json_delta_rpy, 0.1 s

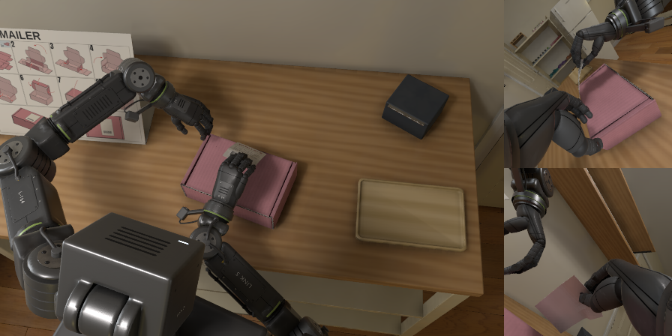R 468 100 174, 88 1 -47, 47 0 88, 0, tips 13 36 104, 17 44 105, 4 43 105, -10 39 101, -23 40 92. L 510 246 132, 0 -6 -100, -12 99 -6, 35, tips 13 -16 104, 18 -63 106, 4 -63 105, -11 -64 102, -23 -65 92. Base. Camera 38 -197 1140, 39 24 -89, 42 -91 -6

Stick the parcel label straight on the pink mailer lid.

{"right": {"position": {"x": -4.0, "y": 0.6, "z": -12.3}}}
